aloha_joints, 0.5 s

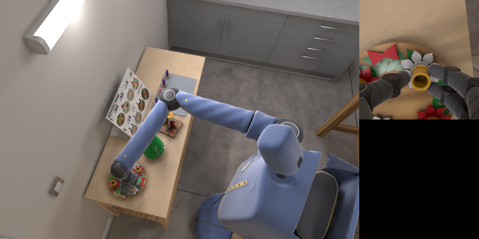R joints 89 -5 -105 86 -75 -1 90, 668 257 75, 1 0 -100, -1 100 0, 26, tips 0 -25 176, 15 23 178, -15 23 178. Torso joints 816. Base. Camera 244 424 1576, 25 -42 -87, -85 -52 1
[1.550, -0.083, -1.841, 1.495, -1.304, -0.015, 1.568, 0.17, 0.000, -0.025, 0.176, 0.015, 0.023, 0.178, -0.015, 0.023, 0.178, 0.816, 0.000, 0.000, 0.000]

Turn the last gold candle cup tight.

[1.640, -0.117, -1.968, 1.506, -1.172, 0.084, 0.605, 0.18, 0.000, -0.026, 0.176, 0.015, 0.024, 0.178, -0.015, 0.024, 0.178, 0.818, 0.000, 0.000, 0.000]
